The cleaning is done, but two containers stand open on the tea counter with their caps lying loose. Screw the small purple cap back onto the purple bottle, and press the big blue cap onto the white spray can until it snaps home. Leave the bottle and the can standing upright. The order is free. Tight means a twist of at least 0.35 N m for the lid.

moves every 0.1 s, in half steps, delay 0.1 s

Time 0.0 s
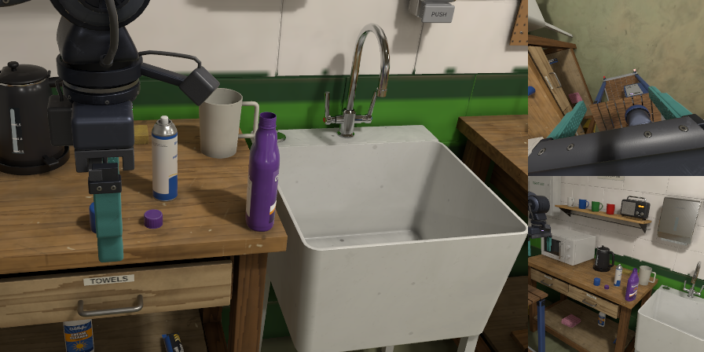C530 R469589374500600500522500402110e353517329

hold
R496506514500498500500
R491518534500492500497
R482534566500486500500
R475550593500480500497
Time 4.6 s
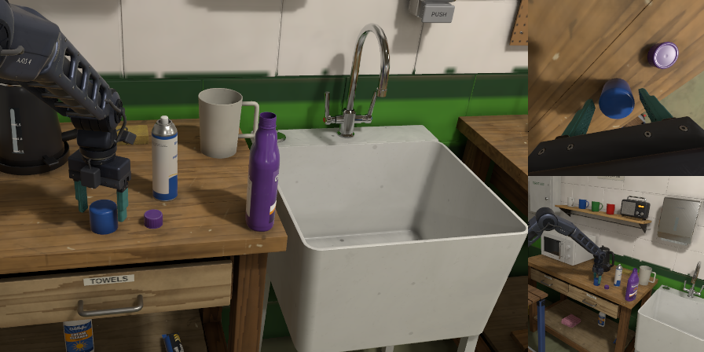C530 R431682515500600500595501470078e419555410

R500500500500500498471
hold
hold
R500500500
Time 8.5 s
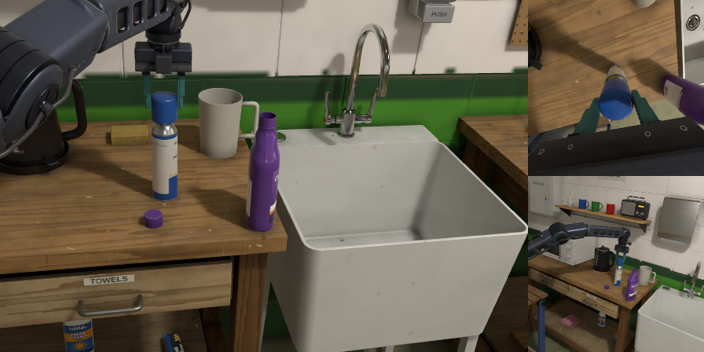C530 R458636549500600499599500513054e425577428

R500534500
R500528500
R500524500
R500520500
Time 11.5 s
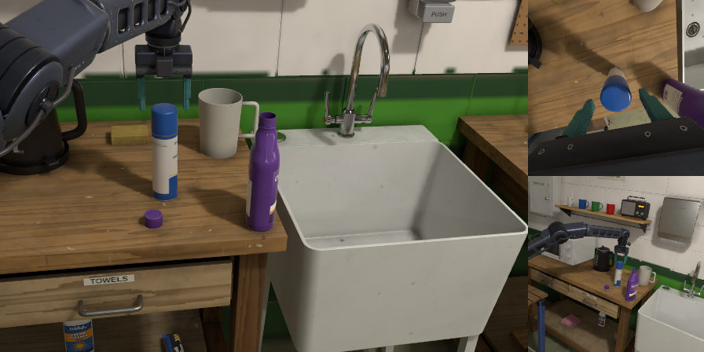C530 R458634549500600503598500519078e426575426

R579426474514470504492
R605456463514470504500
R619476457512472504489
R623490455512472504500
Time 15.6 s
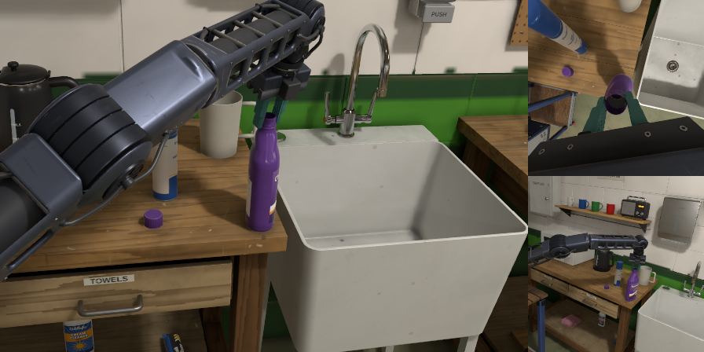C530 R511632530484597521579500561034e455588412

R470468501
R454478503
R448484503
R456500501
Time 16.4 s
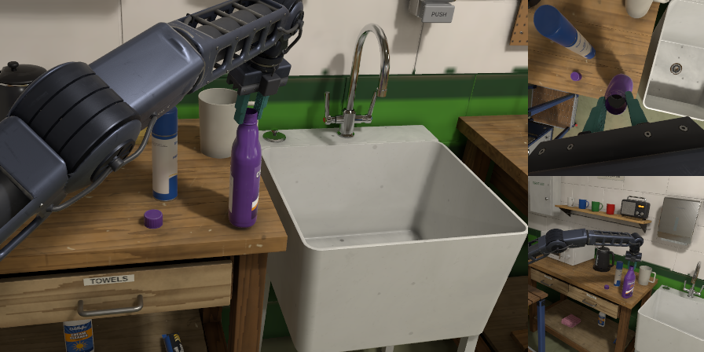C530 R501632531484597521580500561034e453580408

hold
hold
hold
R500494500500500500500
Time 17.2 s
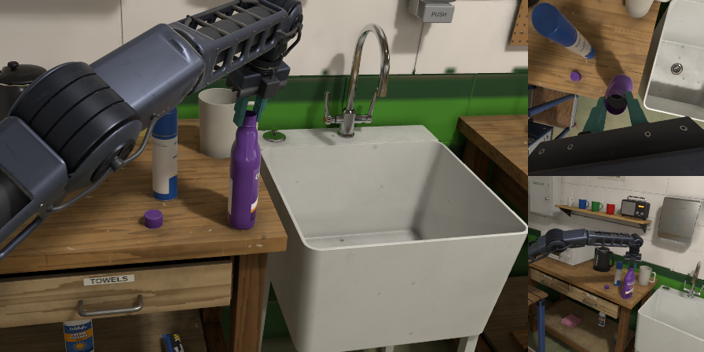C530 R501632531484596521580500561034e453580407

hold
hold
hold
R500494498500500500526
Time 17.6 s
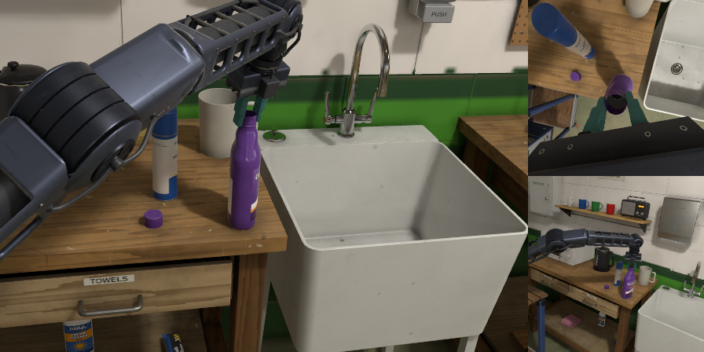C530 R501632531484596521580500561034e453580407

R500500500
hold
hold
hold
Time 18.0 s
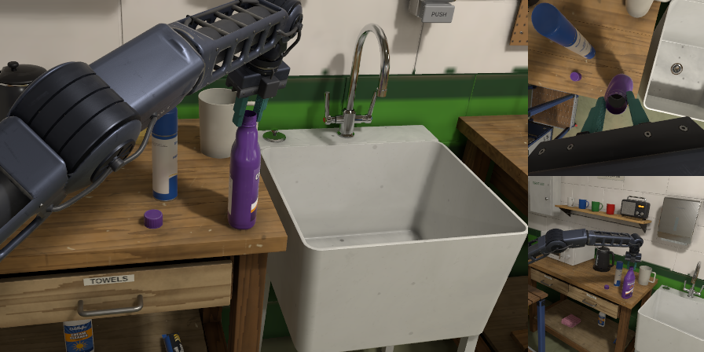C530 R501632531484596521580500561048e453580407

hold
hold
hold
R498480498498492498500
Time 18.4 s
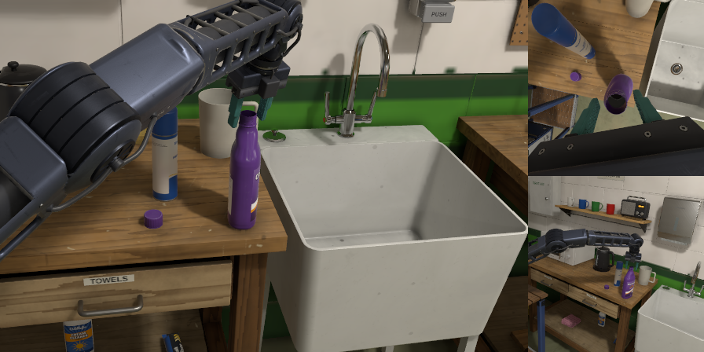C530 R501632531484596521580500561060e453580407

R494458496496484496500
R484434496492472494500
R472426493490464492500
R454442489490460490500
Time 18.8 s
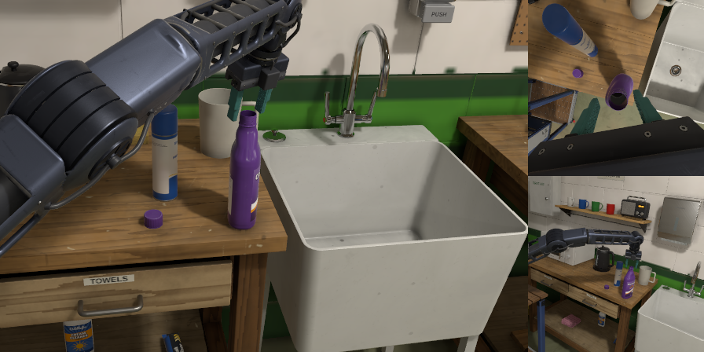C530 R500627531484597518575500566060e451580409

R438466486490456488500
R423504480490456488500
R411536479490456488500
R403564477492458488500
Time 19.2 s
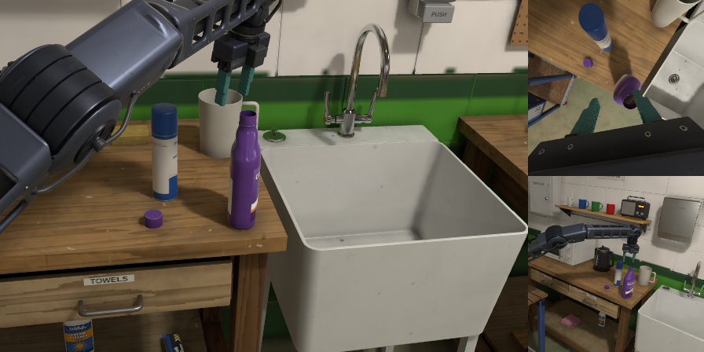C530 R491620529487599509557500582060e446575410

R399580477494460488503
R399590477496464490500
R401598477496466490500
R411606479496468490500e493478482
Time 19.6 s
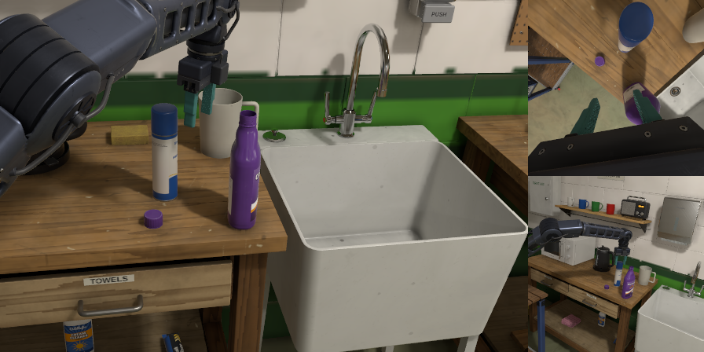C530 R475632525493600503536500593060e443566404

R420614482496472492500
R432622484498476494500
R442626488498480494500
R458622491500486496500
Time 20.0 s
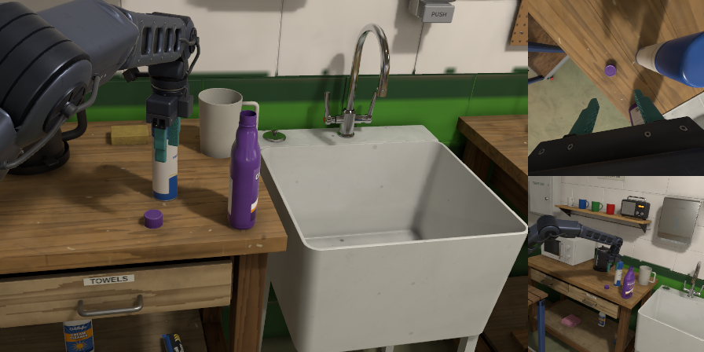C530 R461651522498600500520500598063e442563402

R472614493500490496500
R486592496
R492568498
R498540500
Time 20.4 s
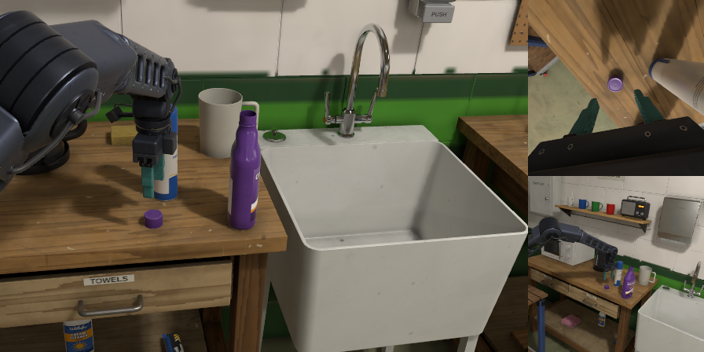C530 R456670521500600500513500599063e443566404

hold
hold
hold
hold
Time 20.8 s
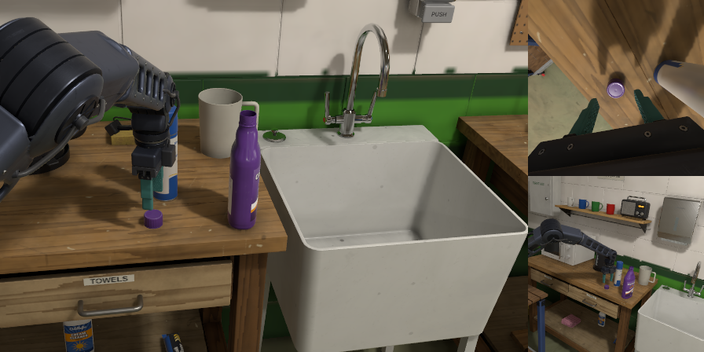C530 R455675521500600500513500599063e443568405

R498518500
R498538500
R500560498
R500566498
R502560498
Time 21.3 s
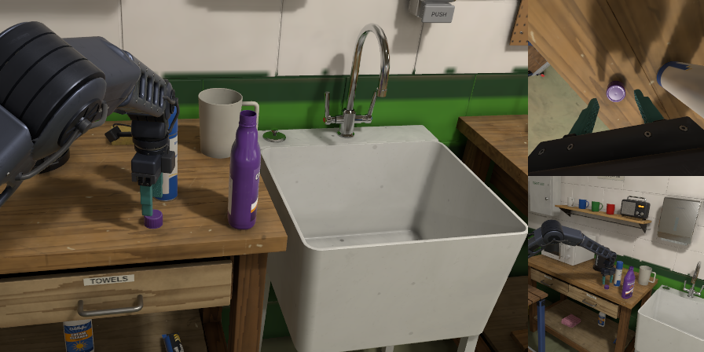C530 R455680521500600500513500599063e444570407

R500546500
R500524500
hold
hold
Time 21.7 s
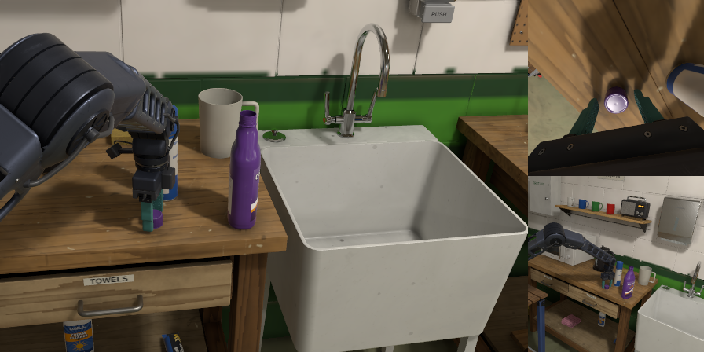C530 R455688521500600500513500599063e445573409

R500500500500500500460
R500500500500500500460
R500500500500500500460
hold
R500500500500500500460
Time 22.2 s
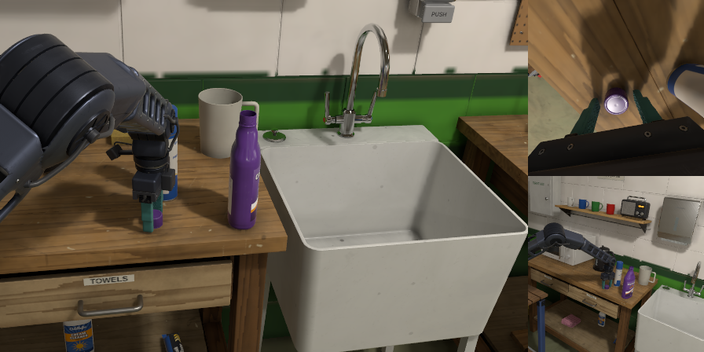C530 R455688521500600500513500599048e446573409

R500500500500500500490
R500500500500500500490
R500500500500500500490
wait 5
R500476500
R500446500
R500408500
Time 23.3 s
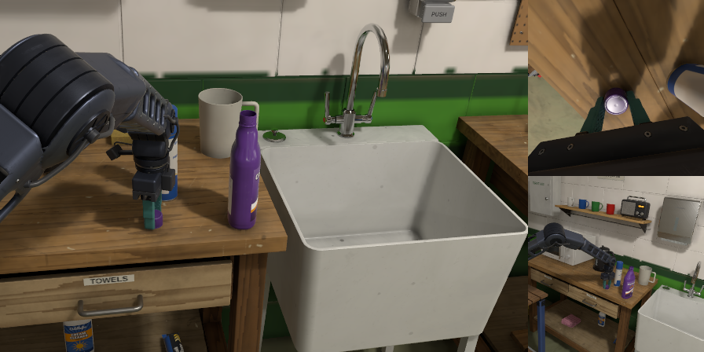C530 R455688521500600500513500599039e445573409

R502380500
R506364500498496500500
R514358502498494500500
R524360507500488502500
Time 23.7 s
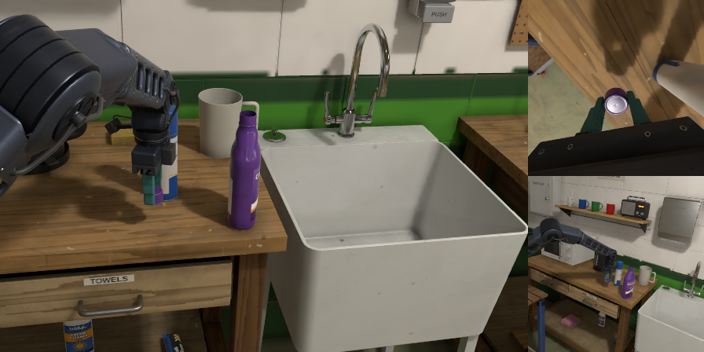C530 R456671521500600500513500599039e442566404

R540362509500484500500
R556368512500476500500
R572376514500470500500e516512498
R588386516500464500500
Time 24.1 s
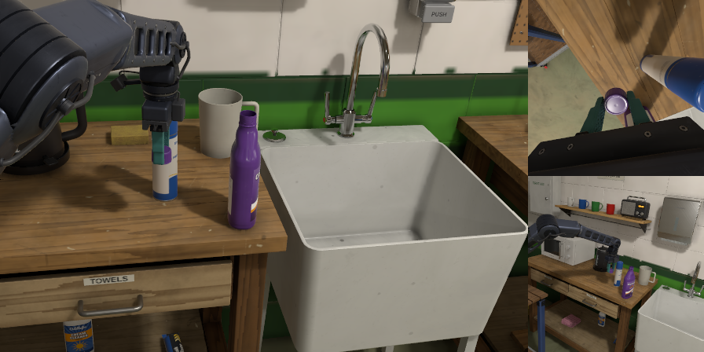C530 R461648522500600500504500600039e441562401

R599396521500458500500
R605408523500454500500
R611416525500452500500
R611426525500450500500
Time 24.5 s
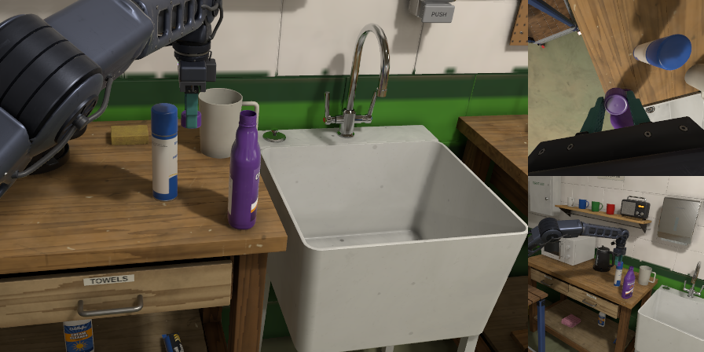C530 R476630525500600500482500598039e444567404

R609434523500450500500
R595452521498454498500
R580470516498458498500
R554494512498468498500
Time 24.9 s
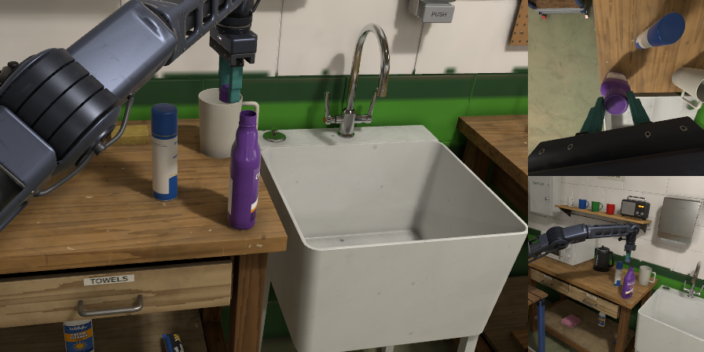C530 R494618529499600500455499590039e446580415

R534508507500476498500
R518512505500486498500
R506508502500492500500
hold
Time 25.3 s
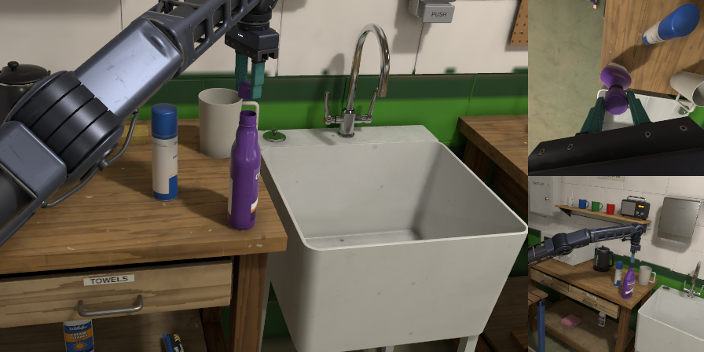C530 R501618530500600500442500581039e445589422

R500500500
hold
hold
R500524500
R500544500
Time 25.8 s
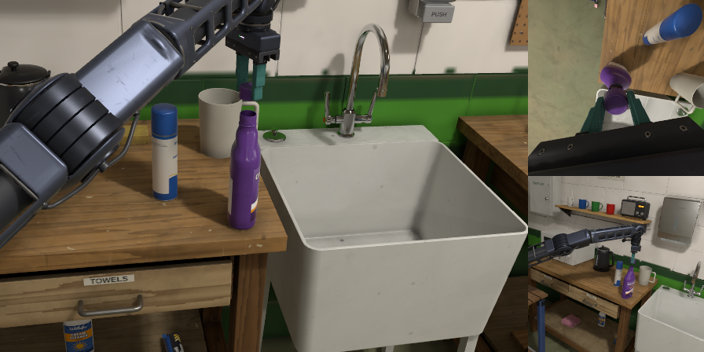C530 R501618530500600500441500581039e445589423

R502550500
R500538500
R500526500
R500520500
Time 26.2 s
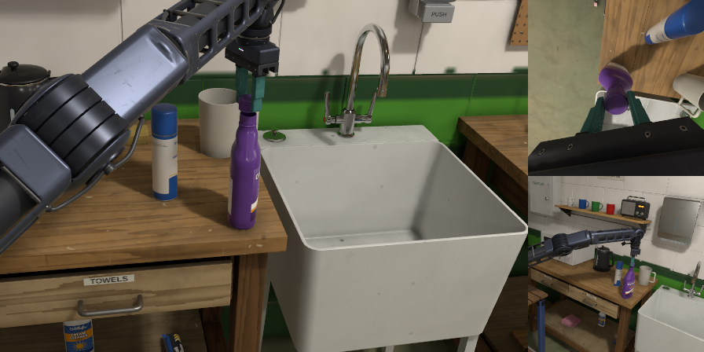C530 R502625530500600500441500581039e448588420

R500518500
R500518500
R500514500
hold
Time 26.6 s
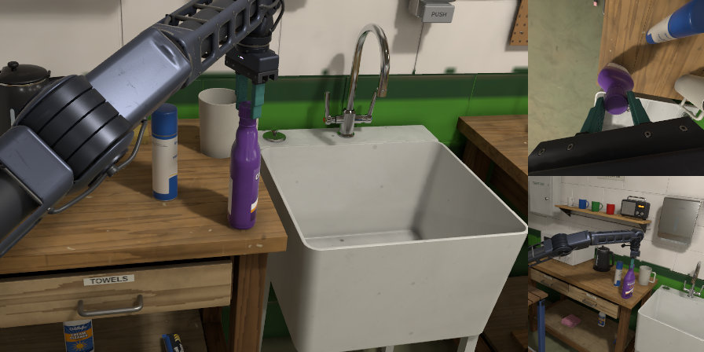C530 R502628530500600500441500581039e449588418

hold
hold
hold
R500512500
R500524500500502500500
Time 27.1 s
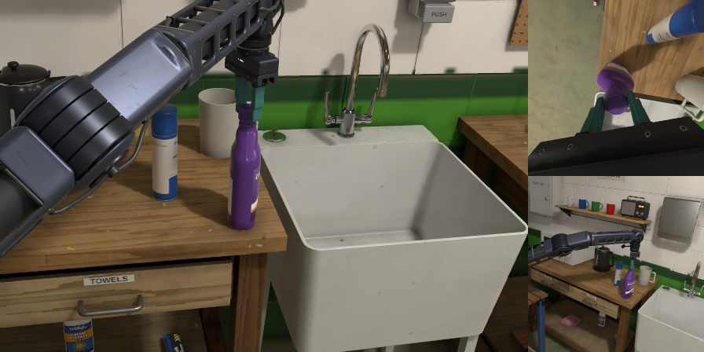C530 R502629530500600500441500581039e449588418

R500530500500516500500
R500526500500536500500
R500526500500572500500
R500526500500606500500e500496498
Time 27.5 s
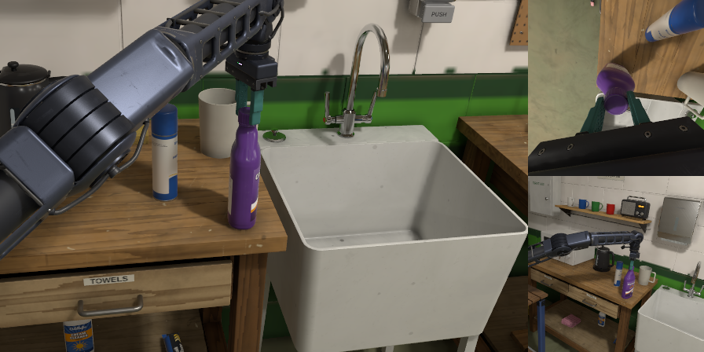C530 R501631530500600500447500585039e450587417

R500526500500630500500e496496500
R500526500500642500500
R500526500500644502500
R500524500500646502500
